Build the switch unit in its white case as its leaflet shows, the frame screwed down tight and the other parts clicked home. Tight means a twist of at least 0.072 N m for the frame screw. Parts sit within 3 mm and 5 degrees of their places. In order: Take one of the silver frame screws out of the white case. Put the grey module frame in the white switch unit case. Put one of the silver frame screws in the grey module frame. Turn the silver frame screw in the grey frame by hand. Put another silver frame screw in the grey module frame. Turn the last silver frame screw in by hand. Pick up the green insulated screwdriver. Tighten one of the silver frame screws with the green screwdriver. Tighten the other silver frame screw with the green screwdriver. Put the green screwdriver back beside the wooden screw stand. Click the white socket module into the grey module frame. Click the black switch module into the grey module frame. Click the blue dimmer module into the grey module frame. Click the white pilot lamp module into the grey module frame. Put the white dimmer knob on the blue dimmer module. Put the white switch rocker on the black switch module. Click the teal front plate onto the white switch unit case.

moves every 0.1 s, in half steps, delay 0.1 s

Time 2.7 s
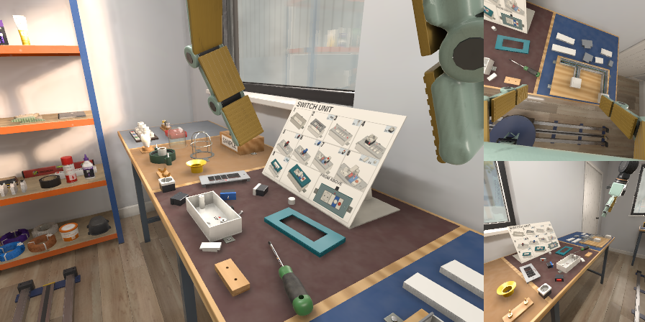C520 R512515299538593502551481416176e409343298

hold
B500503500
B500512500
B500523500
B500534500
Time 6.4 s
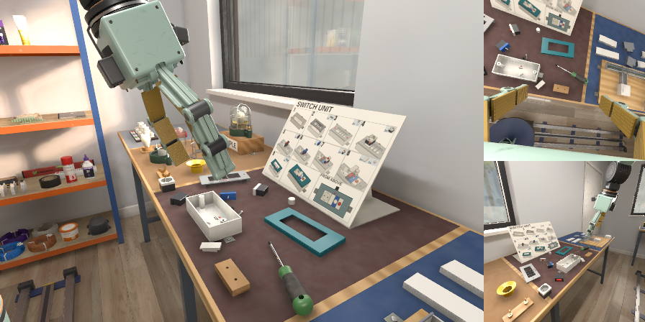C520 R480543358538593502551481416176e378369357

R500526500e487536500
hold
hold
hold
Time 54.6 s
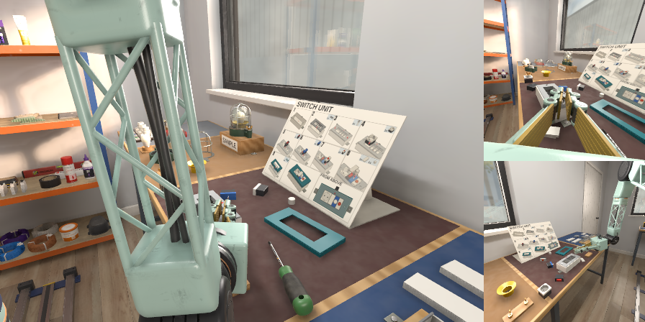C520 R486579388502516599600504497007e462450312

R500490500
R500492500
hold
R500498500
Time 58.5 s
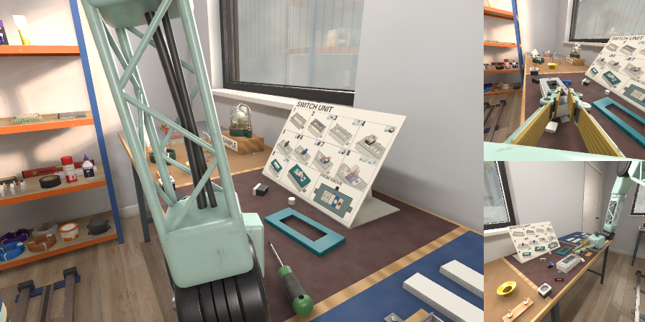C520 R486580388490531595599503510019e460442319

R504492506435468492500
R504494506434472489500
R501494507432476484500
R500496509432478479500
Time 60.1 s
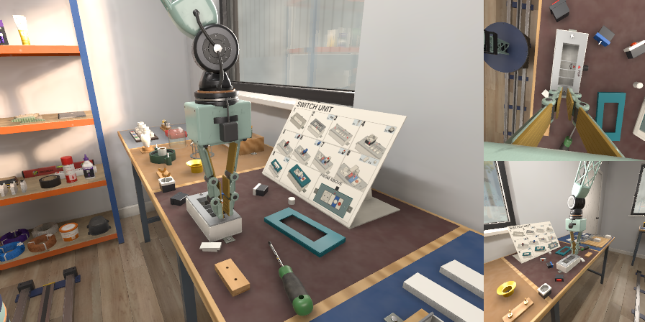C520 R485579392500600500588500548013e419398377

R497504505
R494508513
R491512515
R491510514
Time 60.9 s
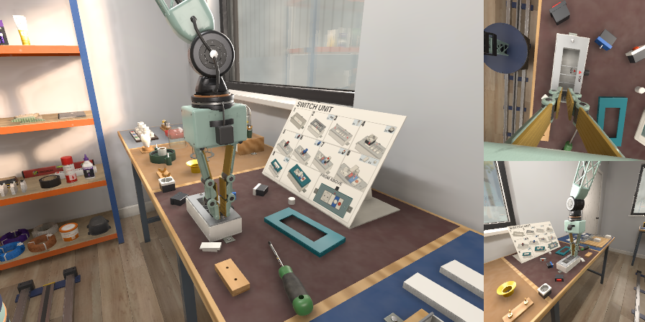C520 R483581394501600500588500548013e420398379

R523500469
R517502497
R501502527
R482500543
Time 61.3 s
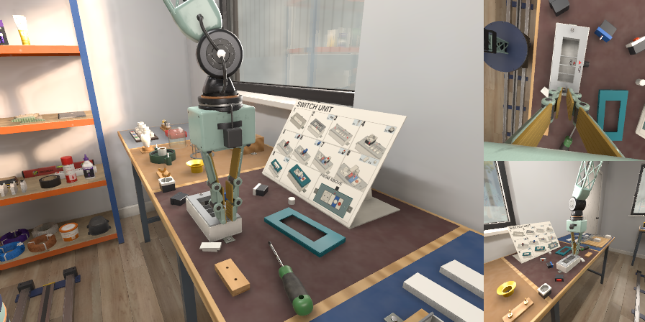C520 R487581390499600500588500548013e422399376

R478500532
R483500503
R500500471
R518500458
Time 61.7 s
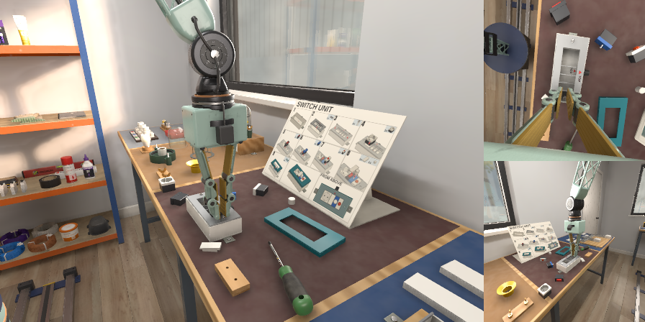C520 R483581394501600500588500548013e420398380

R523502469
R517502497
R501502527
R482500543
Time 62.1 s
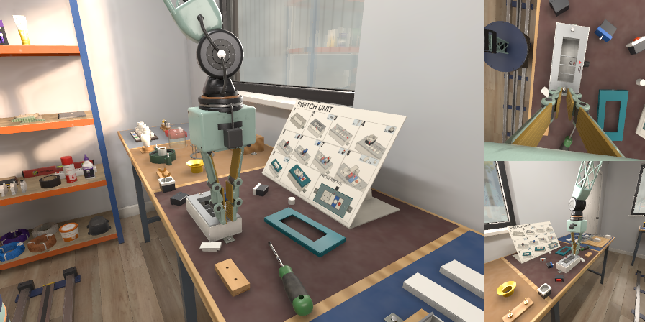C520 R487581390499600501588500548013e422399376

R478500532
R483500503
R500500471
R518500458
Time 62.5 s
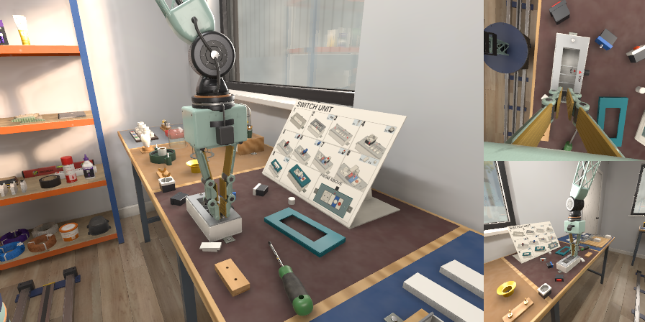C520 R484581394501600499588500548013e420398380

R523502471
R516500499
R501500527
R483500541
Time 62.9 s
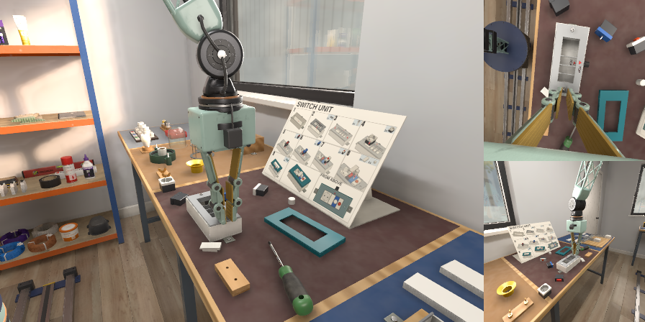C520 R487581390499600500588500548013e422399376

R479500530
R482500505
R499500473
R518500458
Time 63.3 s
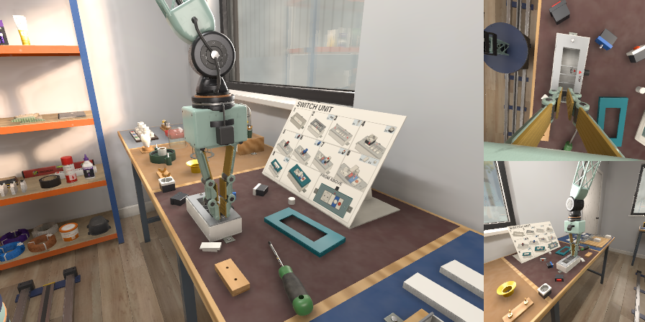C520 R484581394501600499588500548013e420398380

R523502471
R517500497
R501500527
R484500543
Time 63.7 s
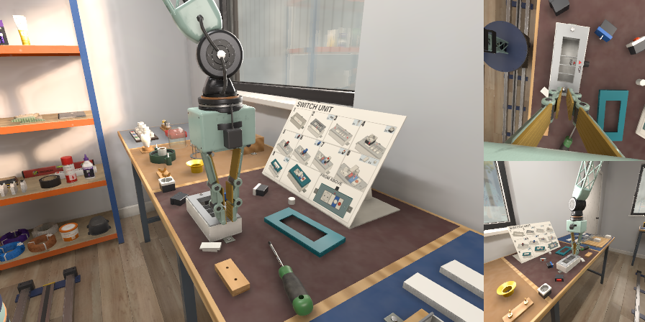C520 R487581390499600500588500548013e422399376

R488500536
hold
R505500504
hold
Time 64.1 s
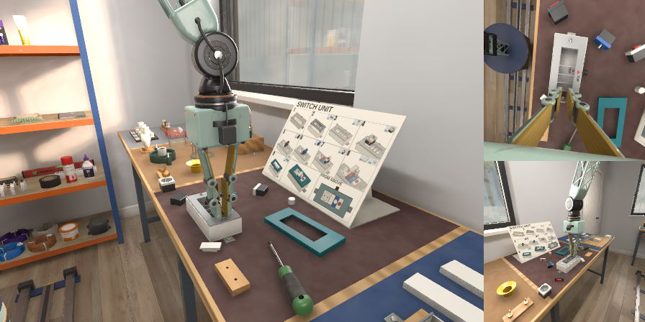C520 R484581396500600499588501548013e421399380

R504500502
R496500498
R489500490
R500500471
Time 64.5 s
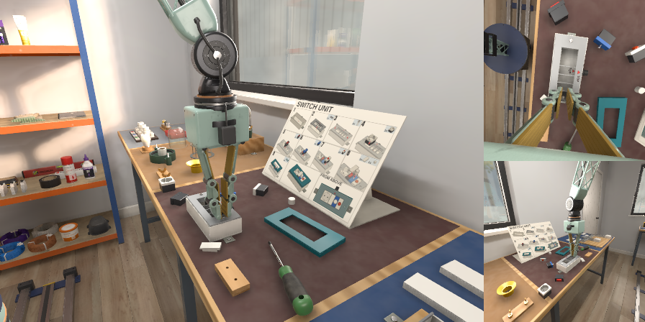C520 R484581395500600500588500548013e421399380

R518500458
R523502471
R516500499
R501500527
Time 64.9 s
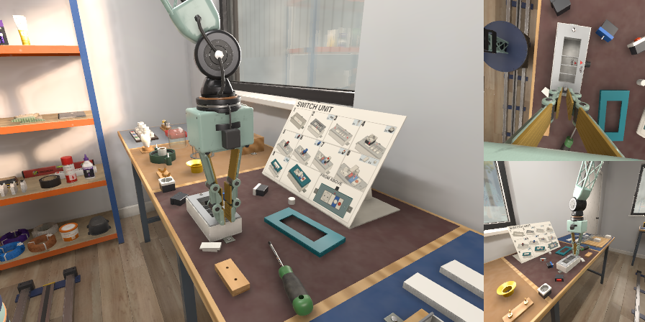C520 R487582390500600501588500548013e422399376

R482500543
R478500532
R483500503
R500500471
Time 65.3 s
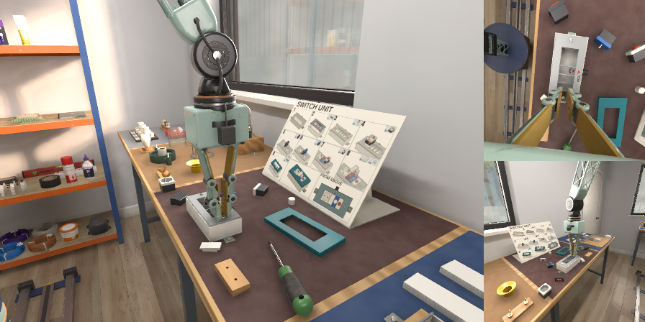C520 R484582395500600499588500548013e421399380

R518500458
R523500471
R517500497
R501500527
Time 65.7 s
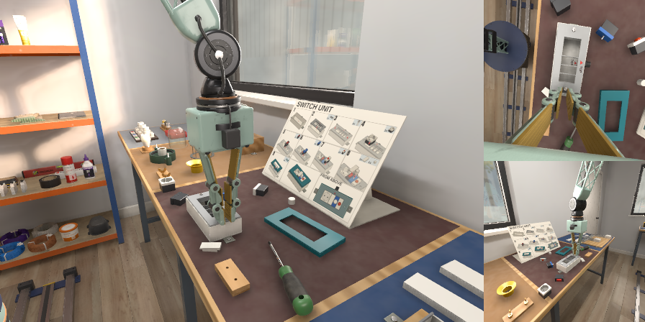C520 R487581390500600501588500548013e422399376

R482500543
R478500532
R483500503
R500500471
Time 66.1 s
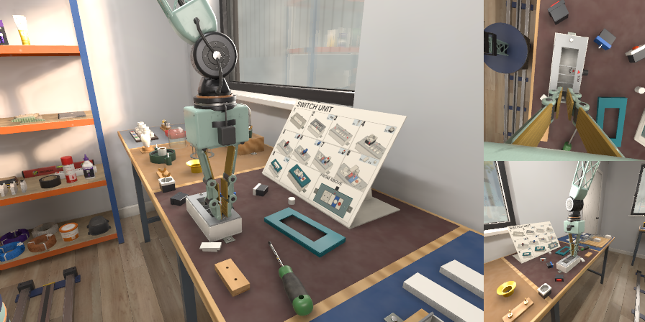C520 R484582395500600499588500548013e421399380

R518498458
R523500471
R517500497
R501502527
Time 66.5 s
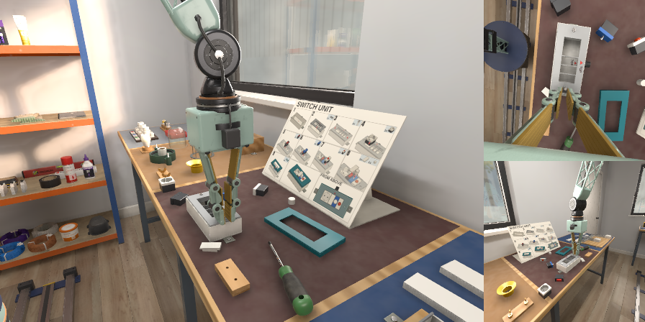C520 R487581390500600501588500548013e422399376

R484500543
R486498529
R493496506
R501490489
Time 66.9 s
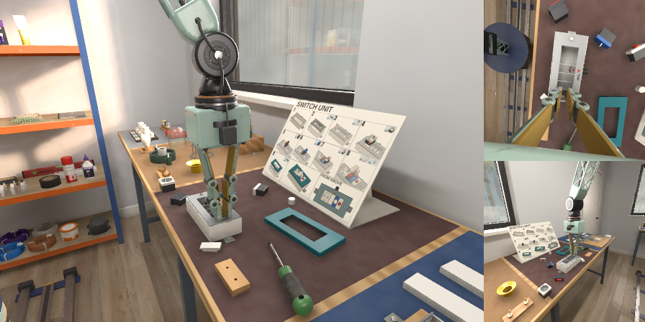C520 R484581395500600499588500548013e421399380

R504486486
R505488489
R504492495
hold
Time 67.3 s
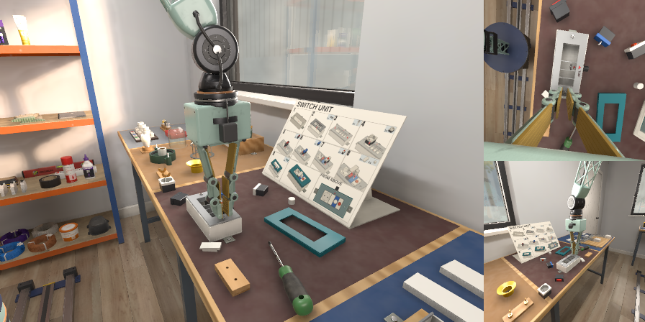C520 R485579392500600500588500548013e419398378

hold
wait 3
R501494498500498500500
R502486496502496501500
R504480491504486500500
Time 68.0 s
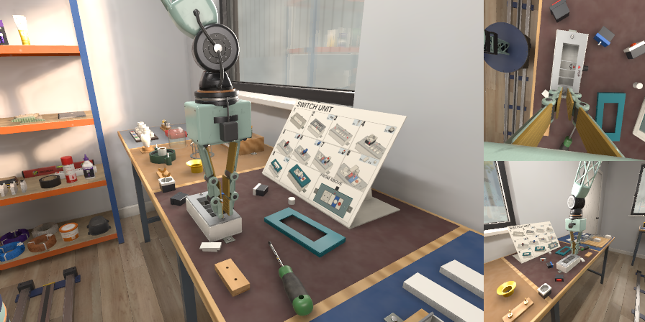C520 R485578392500600500587500549013e419397377

R509478485506476501537
R513482477511466501500
R517488473513460501500
R519492469513458500500
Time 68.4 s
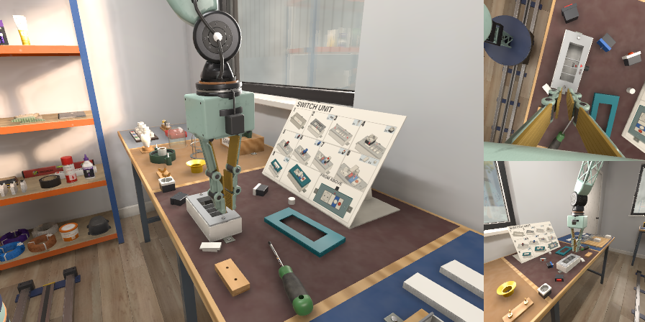C520 R487574389500600505578497563019e417396373

R520492472512458497500
R518492471512456497500
R519494469512456497500
R522498468514456493500
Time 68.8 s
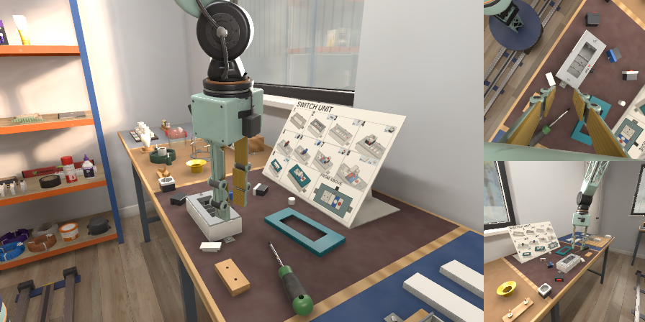C520 R491572383497599514553489584050e420396365

R522496468517454492500
R522496466517454492500
R523498465515454492500
R521502465516452490500
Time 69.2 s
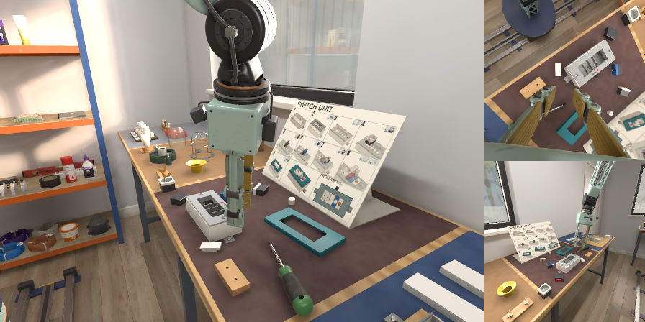C520 R496571376495597525521477595050e424399356

R522502466518452486500
R523502465518452484500
R524502463518450484500
R525504461519450483500
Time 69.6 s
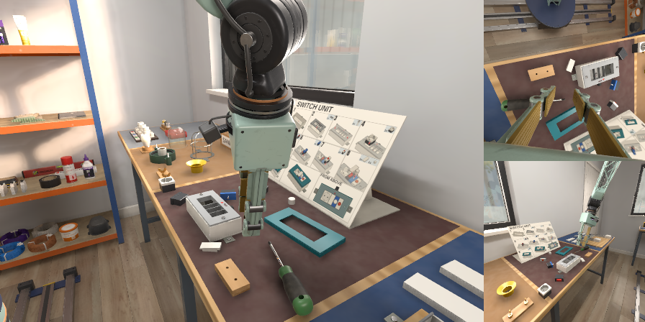C520 R501571368493594535483465592050e429404347

R527506462521450479500
R525506461522450477500
R524508463520450476500
R527508462522450473500
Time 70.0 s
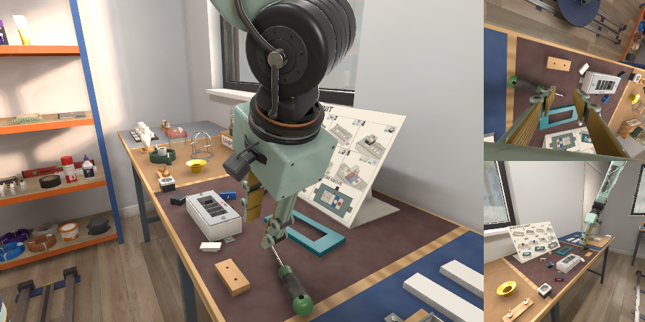C520 R507572360491588546445457572050e436410336

R525510461524450472500
R526512459525450470500
R525514461524450467500
R525514461525452465500
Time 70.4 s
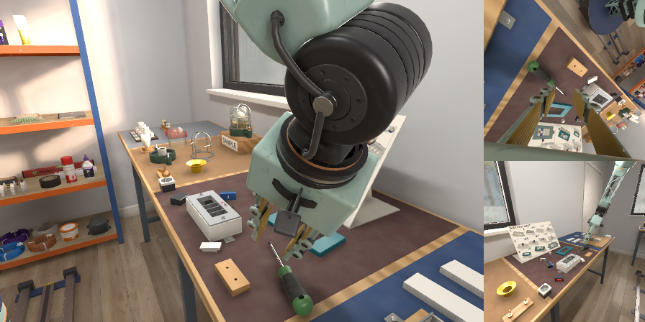C520 R512574351488582557415463537050e443420325

R524516463526454464500
R523522465526456464500
R522522468525460465500
R516518476519470474500
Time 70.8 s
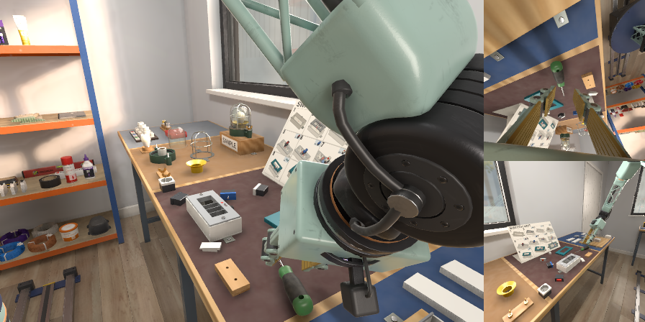C520 R518577343486573567401484497050e451432314

R509512486513482482500
R504504495505492489500
hold
hold
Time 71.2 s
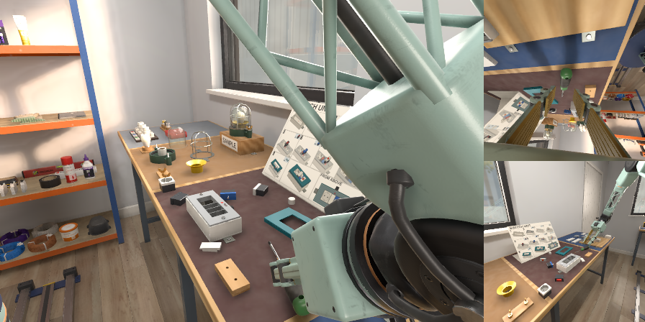C520 R520580339485568572402500480050e454440309

hold
hold
R499506502
R499516502
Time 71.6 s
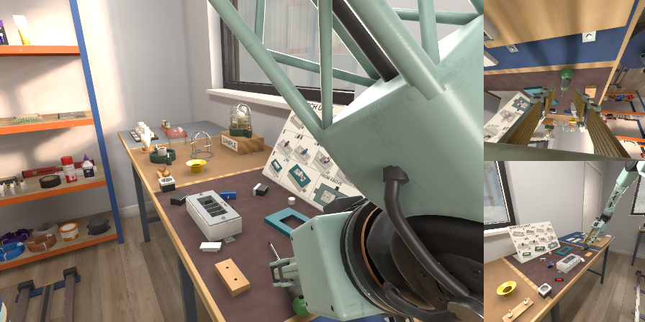C520 R520580339486568572402500480050e454439309

R502530501
R502540501
R502542501
R500536500
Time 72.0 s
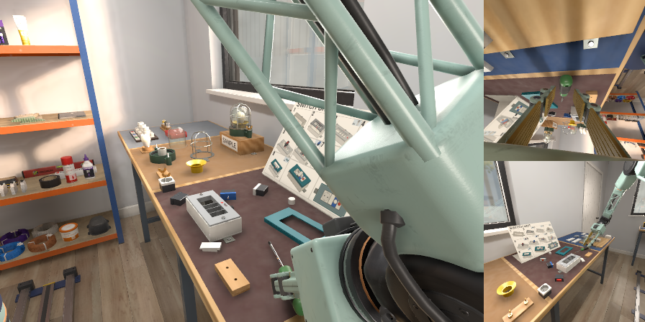C520 R520587340485568572402500480050e456443308

R500524500
R498510499
hold
R500500500
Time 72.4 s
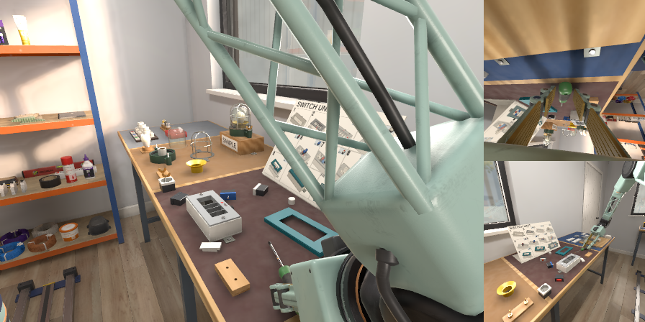C520 R520591340485568572402500480050e459446307

hold
R500500500500500500460
R500500500500500500460
R500500500500500500460
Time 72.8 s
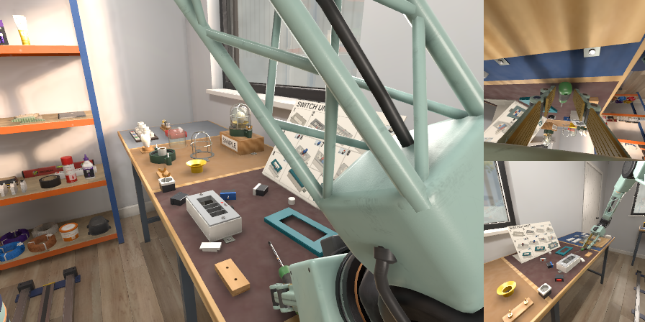C520 R520591340486568572402500480048e458446308

R500500500500500500460
R500500500500500500490
R500500500500500500490
R500500500500500500490
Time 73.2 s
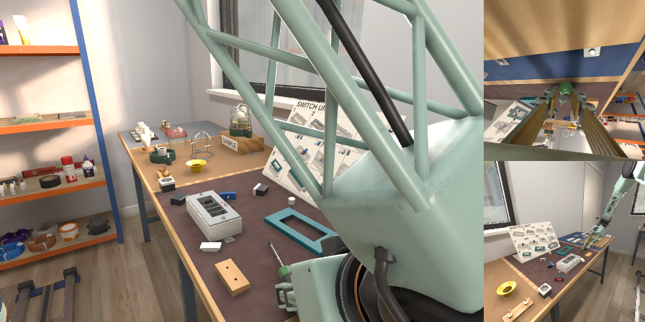C520 R520591340486568572402500480032e458446308

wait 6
R500492500
R499482502
R495458506494500499500
R490438513485500499500
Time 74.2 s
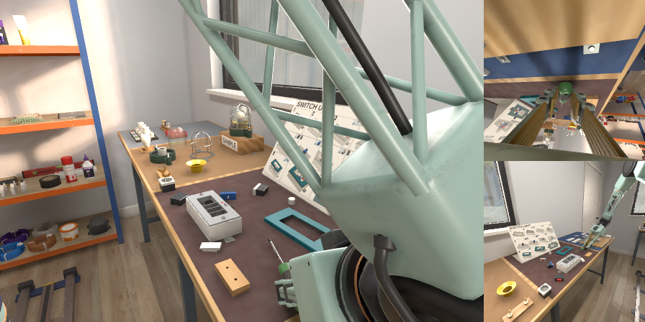C520 R520589340486569571402500480032e458445308

R481426522474500499500
R477428529468500498500
R474426536465498499500
R472428540463498498500
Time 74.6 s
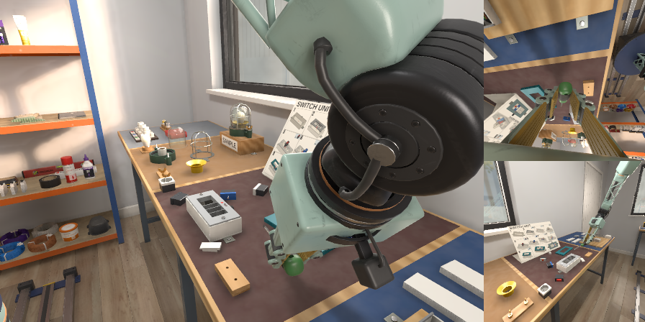C520 R516574345489581557402499482032e447426319

R471432544461500497500
R465434550457500498500
R463432556455500497500
R463434560453500496500
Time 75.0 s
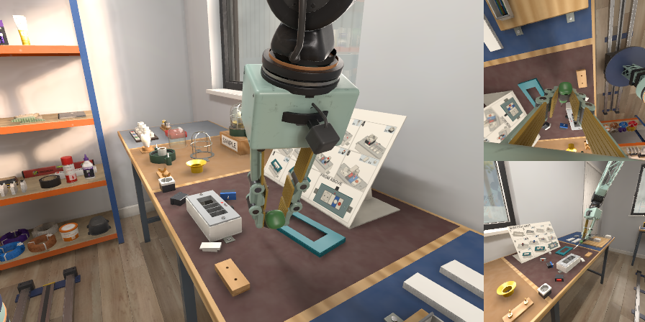C520 R509559355492595531401497483032e429405340

R464442558455502497500
R466450559459502498500
R466456559460500497500
R467460557460500497500
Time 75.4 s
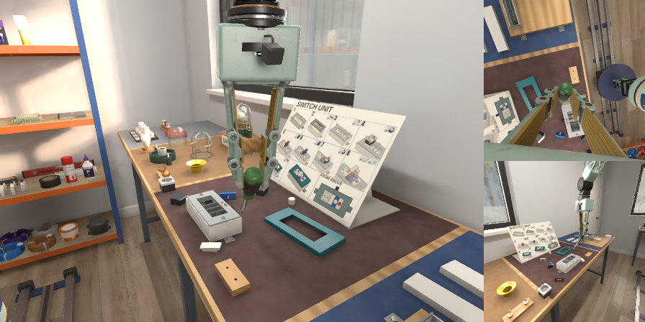C520 R501546367496600498401496486032e412391360

R466466559460502497500
R467470557461502497500
R467476557462502496500
R468480558462502496500
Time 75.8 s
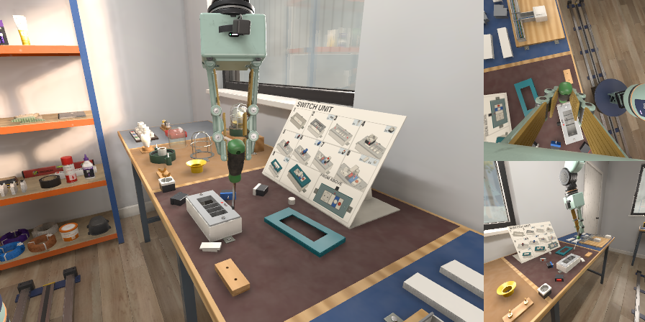C520 R494539380501595469401497488032e403388377

R469484556460502495500
R471490553462502496500
R475496548467502495500
R482500534477502498500
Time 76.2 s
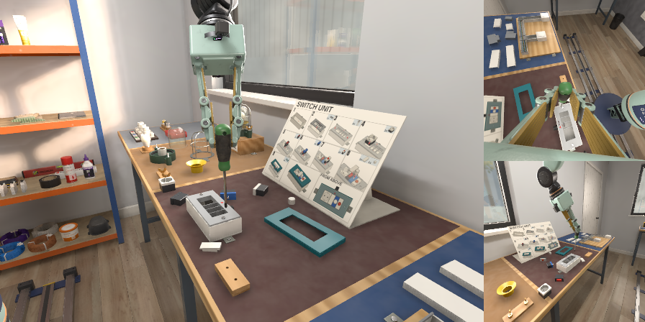C520 R487536392506583444401500490032e401390394

R490502517487502500500
R496502505496502500500
hold
R500500500
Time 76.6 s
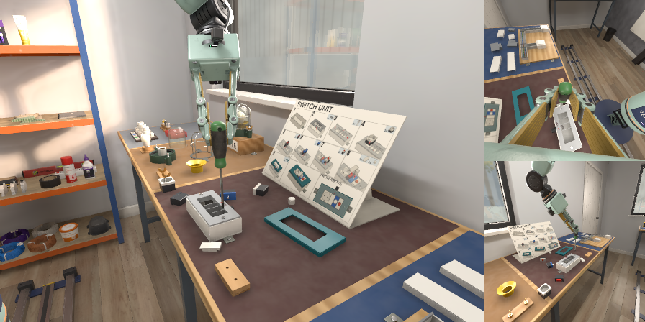C520 R485536395506577436400501491032e403394402

hold
hold
R500502500
R500506500
R499510502
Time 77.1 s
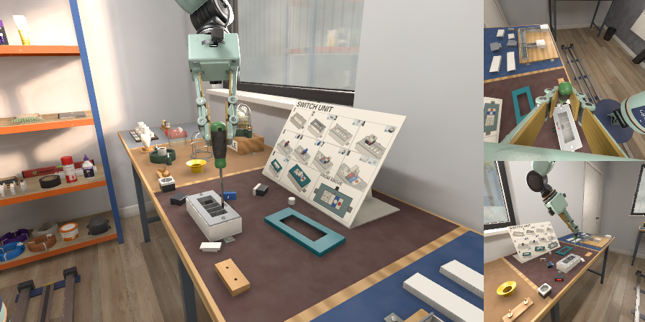C520 R485536395506577437400500491032e403394402

R498516504
R500522504
R501522503
R499518502
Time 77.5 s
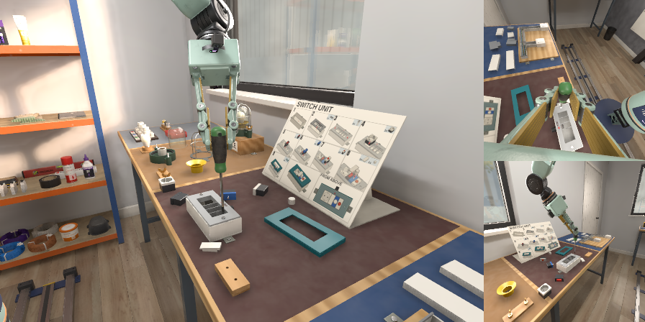C520 R485539396506577436400500491032e405395404

R499514502
R501512503500502500500
R502510501500506500500
R502512501502512501500
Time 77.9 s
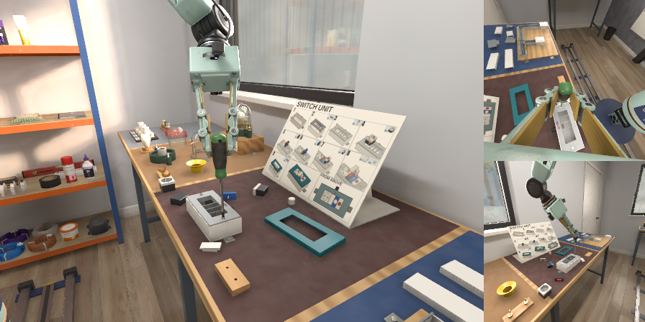C520 R485542396506576436400500491032e407397405

R503512499504520500500
R503512499504526500500
R505512498503532499500
R504510497503538499500
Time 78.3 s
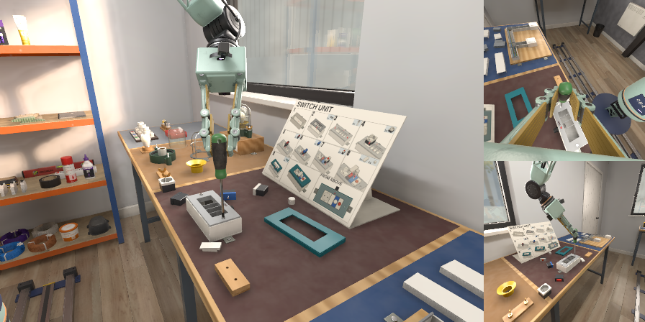C520 R485543397496576436400499506032e412400406

R504510495501540498500
R504510495501542498500
R503510495501542498500
R504510495499542497500
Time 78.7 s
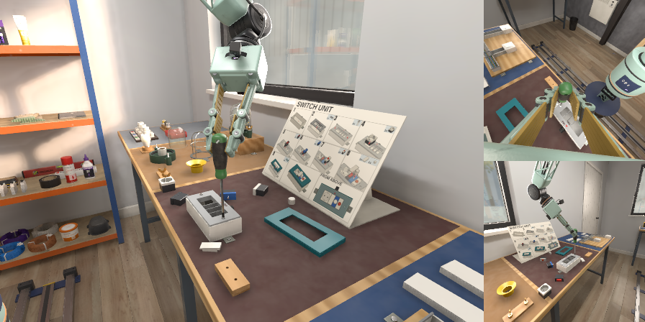C520 R487543396477577440406499535032e422407404

R502510496499542497500
R502510496499542497500
R501510494499544497500
R501510494499544497500
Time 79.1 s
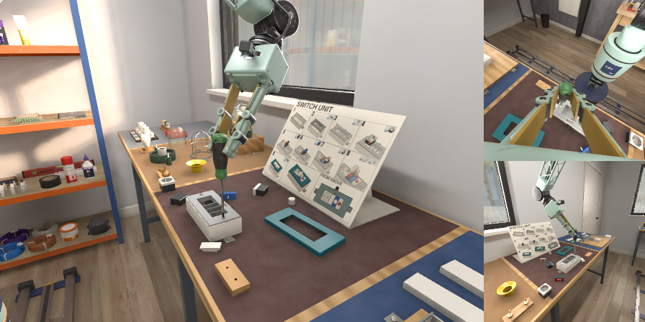C520 R488543396460577450422499562032e431412400

R501510494498544499500
R501510494498544499500
R501510494498544499500
R500510496498540499500
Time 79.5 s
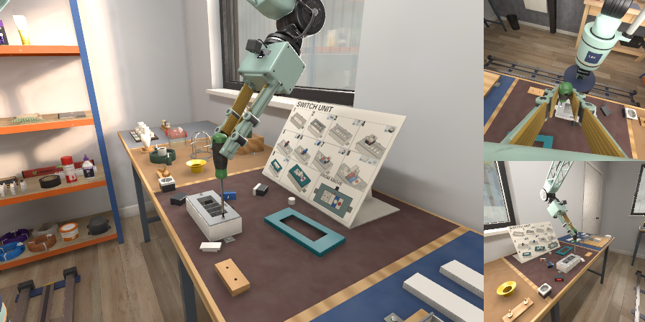C520 R489543395446577466445499584032e438416393

R500510496498530499500
R499510497498522499500
R496510498
hold
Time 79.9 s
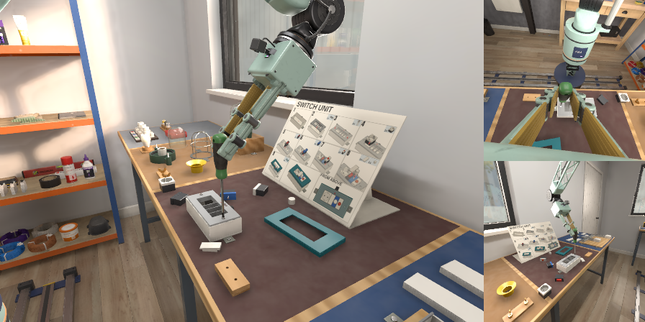C520 R489543394440577478464499593032e441417387

hold
hold
R498510499500500500500
R497508501498494499500
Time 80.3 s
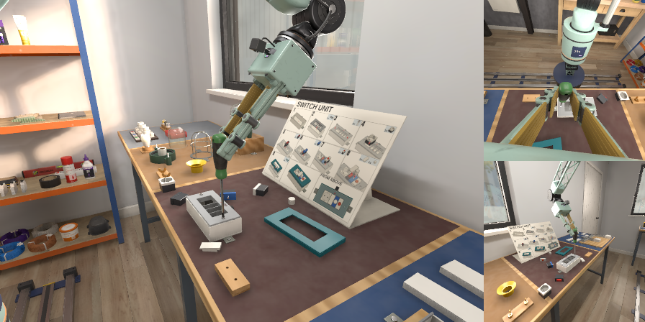C520 R489543394440577478465499594032e441417387

R497502501498488499500
R494490504498482499500
R487470514500478500500
R477452531501472498500
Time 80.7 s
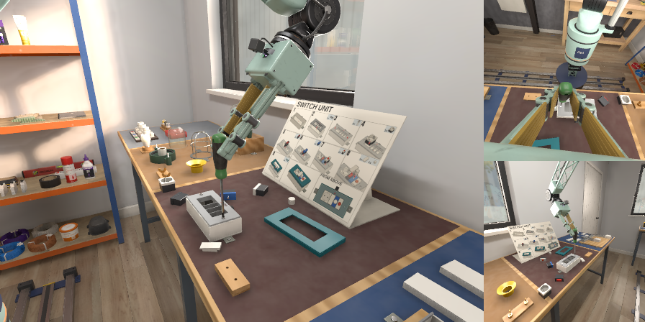C520 R488542395442577473458500591032e439416389

R464458558502458496500
R448468582502444496500
R445486594499438497500
R446500592498440499500
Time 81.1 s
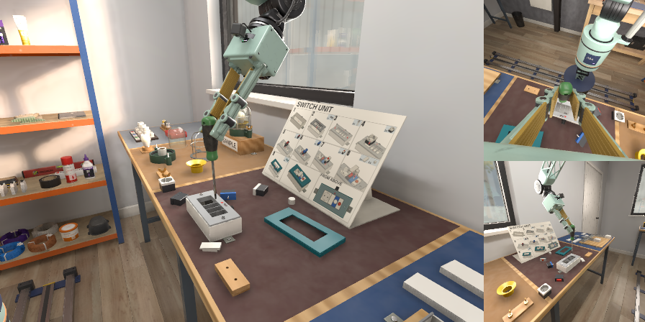C520 R481534406455579459432500574032e426408400

R453510582499446502500
R461514570500454504500
R475514548500470504500
R487508527501484503500
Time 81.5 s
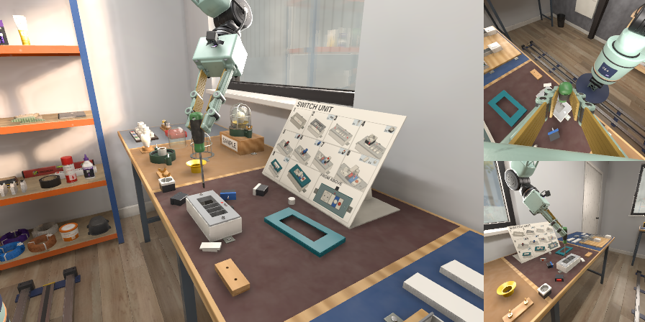C520 R470535424477577441408501538032e411404416

R496504509501494503500
hold
hold
hold
